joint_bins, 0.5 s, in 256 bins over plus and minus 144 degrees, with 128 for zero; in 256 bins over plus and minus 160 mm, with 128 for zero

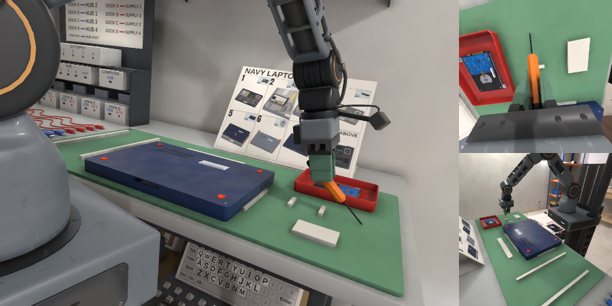R joints 11 37 98 -20 41 -97, 540 -134 87, 5 -23 -97, -98 -19 0, 18. Torso joints 540. Base. Camera -10 -317 257, 78 57 -27, 61 -78 12

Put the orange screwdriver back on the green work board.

128 130 128 137 127 122 47 128 128 128 128
